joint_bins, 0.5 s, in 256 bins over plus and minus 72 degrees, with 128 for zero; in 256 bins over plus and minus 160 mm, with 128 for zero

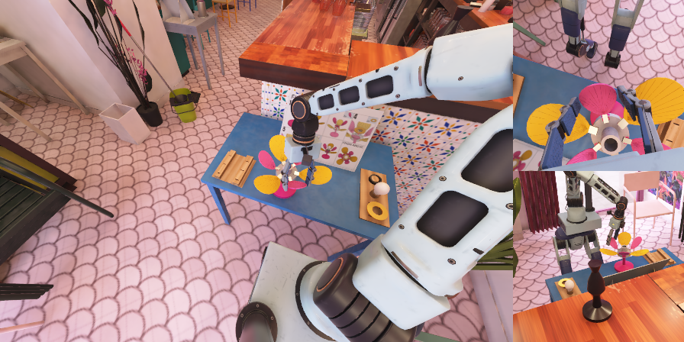R joints 24 35 61 120 -33 63 24, 336 136 189, -22 -14 -96, -55 83 0, 77. Torso joints 348. Base. Camera -13 161 732, 53 20 -83, 36 -93 0

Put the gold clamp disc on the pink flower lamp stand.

157 110 144 132 136 130 109 142 127 128 128 128
